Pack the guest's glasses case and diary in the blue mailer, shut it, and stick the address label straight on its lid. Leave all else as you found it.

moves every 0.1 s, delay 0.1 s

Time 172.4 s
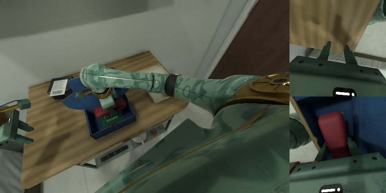C555 R459623321500600500455500589055e528587327 L393612287500600500546500411040e388576218

hold
hold
R500514500
R500528500
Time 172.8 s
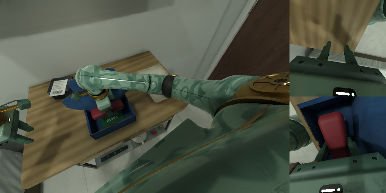C555 R458625320500600500455500589055e528588326 L393612287500600500546500411040e388576218

R501532500
R501528501
R500523500e503513486
R500519500500500500513
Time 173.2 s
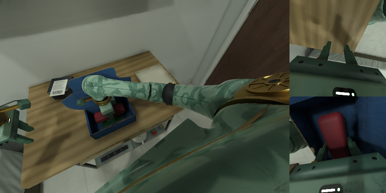C555 R458637320500600500455500589055e530595320 L393612287500600500546500411040e388576218

R501511500
hold
hold
hold
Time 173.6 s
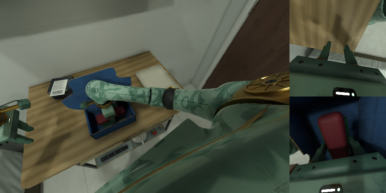C555 R459641321500600500455500589068e530596318 L393612287500600500546500411040e388576218

hold
hold
R500481499
R501462500500500501500
R508452504499500502500
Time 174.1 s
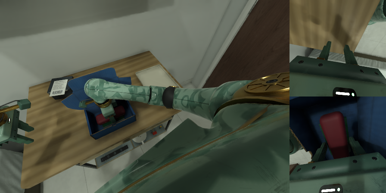C555 R459633320499600500455500589068e530593321 L393612287500600500546500411040e388576218

R518451509498500503494
R529456515497500506500
R538464519495500508493e546488520 L502499502501500499500
R543468521495500509500e553492513 L508495512503500494500
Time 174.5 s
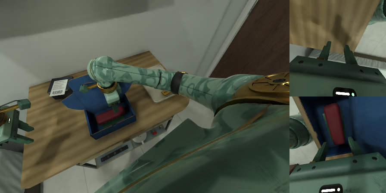C555 R472614327489599495455500589057e542585332 L394612288502600501546500411040e388577218

R545468522495500509496e554490509 L515492523506500488495
R544468523495500509500 L520488534509500482500
R540469525494500509487 L524486539511501479497
R526474535495500508500 L526484542512501478500
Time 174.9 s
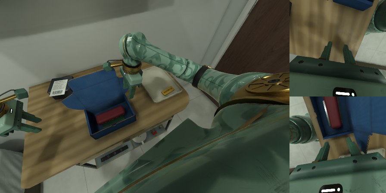C555 R487603336478597489455500589040e564580335 L401608300524596511545499411032e392578226

R510480544497500506490e508491505 L525484541512500478500e519508526
R494488544e486495506 L521486536511500481500
R486495537e476497507 L516489528509500485500
R488498522500500500500 L510493515505500492500
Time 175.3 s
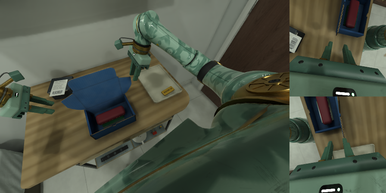C555 R486597354472595486455500589030e562578337 L411602316551582525545500411032e399580235

L504497505
hold
R500500499501500500500
L500501499
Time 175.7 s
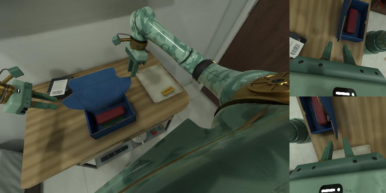C555 R485597355472595486455500589030e560577337 L411601317551582526545500411032e399580237

R500501500e499500497 Le502499499
Re499498495 Le504495499
Re499496492 Le506492499
R500499499e499496492 Le507491499
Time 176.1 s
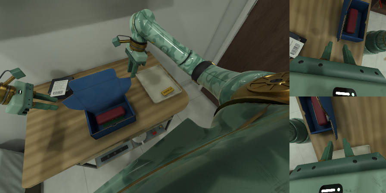C555 R485601356472595486455500589030e559580336 L410605318551582526545500411032e400582237

Re499496494 L500499500
hold
hold
hold
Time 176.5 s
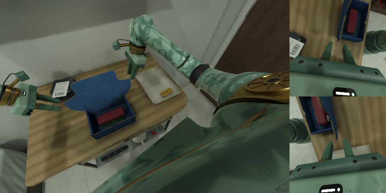C555 R484603356473595486455500589030e558581335 L410607318551582526545500411032e401582237

hold
hold
R498513496500500500492 L508510502500500500492
R494527493 L515521505
R492533493500500500492e490524481 L518526507500499500492
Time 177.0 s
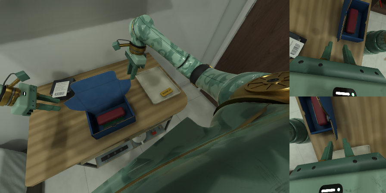C555 R483608355473595486455500589022e557585333 L413611319551582525545500411024e404584238

R492529495 L515523507501499500492
R495519496500500500497 L510515504501500500492
hold
hold
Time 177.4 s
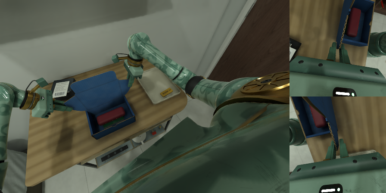C555 R481617354472595486455500589012e554591328 L417618321551582526545500411012e408588238

R500499500501500500495 L500499499500500500496
hold
R500499499500500500497 L500499499500500500497
hold
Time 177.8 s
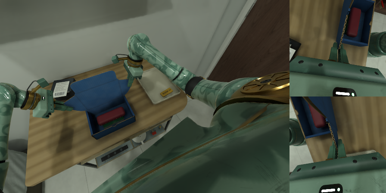C555 R481617354473595486455500589002e554591328 L417618321551582526545500411002e408588238

hold
hold
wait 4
R501499497500506500500 L502499497500493500500
R503499494500514500500 L504499494500486500500
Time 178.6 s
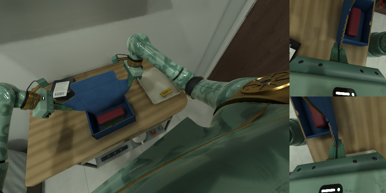C555 R481617354472595487456500590002e555591328 L417618321551582527546500411002e407589237

R504499490501521501500 L507499492501479500500
R503499488501526501500e513509489 L508499490502474500500e509524470
R502500487501529502500e510510488 L510500490502471500500e514525469
R501500487501531502500e509510488 L511500491503470500500e518524472
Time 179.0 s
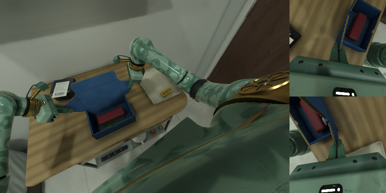C555 R482616349468595500492498600002e560594324 L420618317536581546576502435002e411598225

R500501486502531502500e506510487 L512501492504469501500e523523475
R499502485503531503500e503511485 L513502493505469501500e529522478
R498502485504531504500e500513483 L514503493506469500500e535522480
R497503485504531505500e496515480 L515503494507470500500e541521483
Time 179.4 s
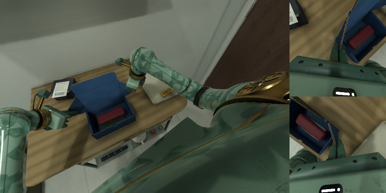C555 R482617343468593519537494593002e562599318 L425619314511578562597506476002e422607215

R496504486504531506500e492517477 L515503496508470500500
R495504487504530507500e489518474 L515503497509470500500
R495504487505529508500 L514504498510471499500
R495505488505528509500 L514504498511472499500
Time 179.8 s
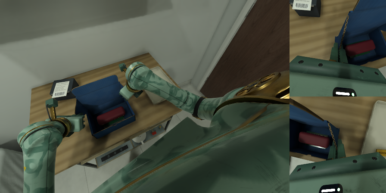C555 R480618338471588536570494571002e558606307 L430620312485571569599506515002e442614209

R494505490506525510500 L512505499511475499500
R495506491506521510500 L510505499511479499500
R498507493509514509500 L507506498512486501500e514501486
R501508494511507508500 L505507497513493504500
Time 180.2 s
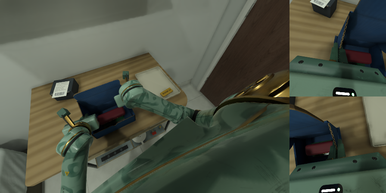C555 R478621334474579555591502541002e556610298 L435623312461557572587498549002e456615204

R503510494514503508500 L502508495514497506500
R503511495515501507500 L502509495514499507500
R504511496514499506500e523492509 L501509495513500508500
R504510497514498505500e520492509 L501509496512501508500
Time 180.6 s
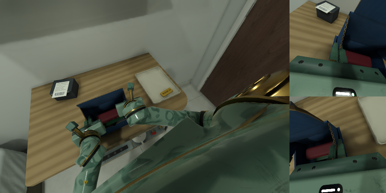C555 R479625331467564570591504540002e567608300 L436626310455538581586496550002e452615195

R503510498512498504500e515493506 L500508497510502507500
R503508498511498504500e511495503 L500507497508501506500
R502505498e506497502 L500504498505501504500
hold
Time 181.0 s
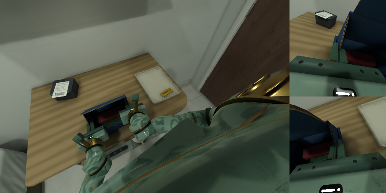C555 R480628330462552577590502543002e572606302 L437629309454524586588497548002e451614191

hold
L500499500500499500500
hold
hold
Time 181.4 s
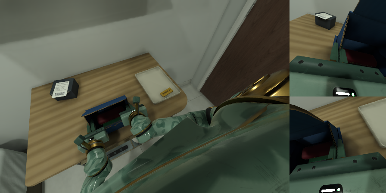C555 R480628330462551577590502543002e572606302 L437630309454523586588498548002e451614191

R500500500501500500512
hold
hold
hold
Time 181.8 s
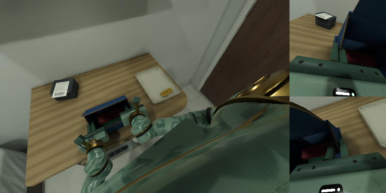C555 R480628330462551577590502543014e572606302 L437630309454524586588498548002e451615191

hold
Re501504488
Re502508477
Re502510471
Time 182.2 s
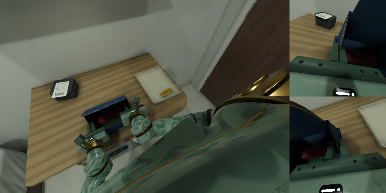C555 R480628330462551577590502543014e572607297 L437630309454524586588498548002e451614191

R503498496500500498500e502508473
R508496486499497493500e503505479
R512494478498495486500e502503484
R515493474497493480500e496505482
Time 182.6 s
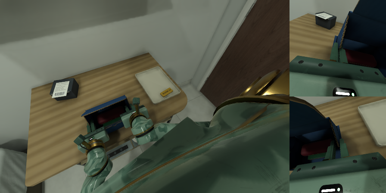C555 R483627325464556575588494547014e573610288 L437630309454524586588498548002e451615191

R516493479496490475500e492507475
R519492492495484470500e491506483
R519491504495478468503e492502500
R514491511496475472500e494499515
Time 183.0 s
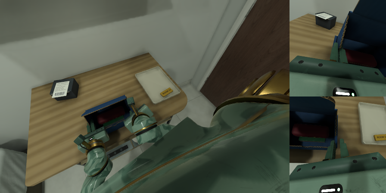C555 R491623322476575562562463569017e570612283 L437630309454524586588498548002e451615191

R509491514497474477500
R506490514497473479500
R504487514496473480508
R501481514494473481500
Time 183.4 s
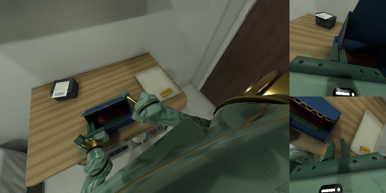C555 R493618328478585548517455587025e567611291 L437630309454524586588498548002e451615191

R496476513493475485511e462501519
R493478510494481490500e487480560
R495481508495488493500e507462580
R499484507494491493500
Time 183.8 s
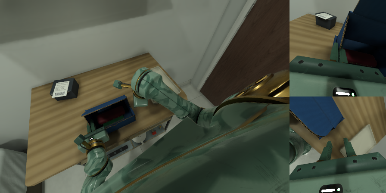C555 R491609332480591536488462592036e560604310 L437629309454524586588498548002e451615190

R498484504493491494500
R495483503493490494510
R489477504491485491500e489451547
R482469504488479488500e479438551
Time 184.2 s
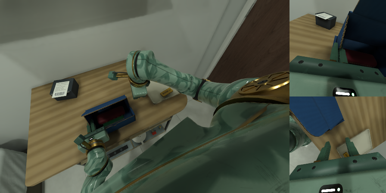C555 R488603334484596525471472591046e558587331 L437630309454524586588498548002e451615191

R471471496489484490500e467441541
R459481485494493494504e456455525
R452492477497498497500e450466512
R450497474498500498500e449472504
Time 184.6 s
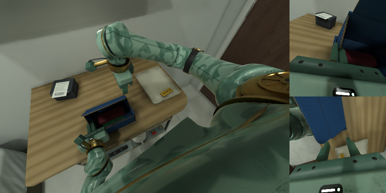C555 R473594330492599513455485588050e542566344 L437630309454524586588498548002e451614191

R452500475498500498500e449481497
R456501476499500499504
R474509475499500500500
R496518474499500500503
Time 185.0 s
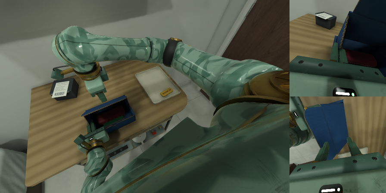C555 R457596319495599511455488588057e524560341 L437629309454524586588498548002e451615191

R508526478
R508529484500500501503e506526491
R504530492e507529489
R501529498e506528488
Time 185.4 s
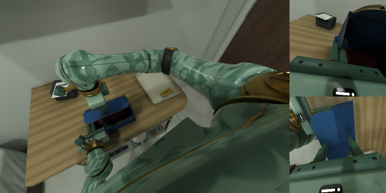C555 R459607314494599511455488588059e525569338 L437630309454522586588498548002e451614191

R499526503e505524489
R497524506e504521489
R495520509e503518490
R495515510502500501495
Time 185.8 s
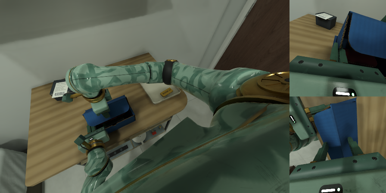C555 R457615316494599510454488588058e526577334 L437630309454524586588498548002e451614191

R496511508
R498507506
R499504503
hold
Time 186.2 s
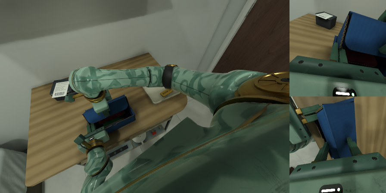C555 R456617318494599512454487588055e527580333 L437630309454524585588498548002e451615191

hold
R500502500501499500493 L500498499501500500512
R500502500501498500500 L501498497
L506498487500502501500
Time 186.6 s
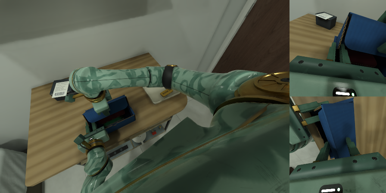C555 R456617318494599512453486587049e527580333 L437629309454524585588498548014e451614191

R500502500500499500500 L511497477499504502500
L514496472499506502500
L513496473499507501500e487492470
L504496478499509503500
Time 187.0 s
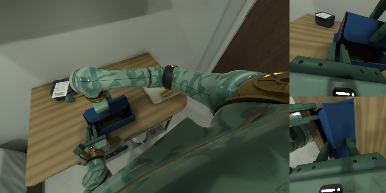C555 R456618319493599512453486587049e527580333 L442628297461524589592501540014e448612179

R500502499501500500500 L493496482498511506500
R501505497504500502500 L475496483496513511500
R502508495508500504500 L461495484495515516503
R503512494511500506500 L457495493495516522500e432472492
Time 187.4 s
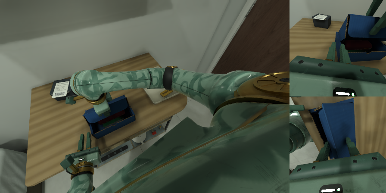C555 R457619318490598518453479586049e528582332 L433626291473524593596516523015e428605170

R504515493514500508500 L459496504495516527505e439472504
R505518493516500509500 L463497512495516530500e449474512
R504519494516500509500 L465497515495516531500e456475515
R504519495516500508500 L467498518495516530500e461476519
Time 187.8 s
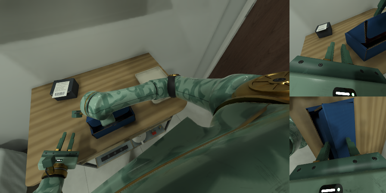C555 R458625315479589539458455579049e532589327 L417625295486522597583555499020e406594174

R503517495514500507503 L468499521495516530504e465477523
R504510494503500501500 L470499524495516530500e469478526
R505503493491499495506 L471500526495515530500e472479529
R504500493484499492500 L471501530495514528500
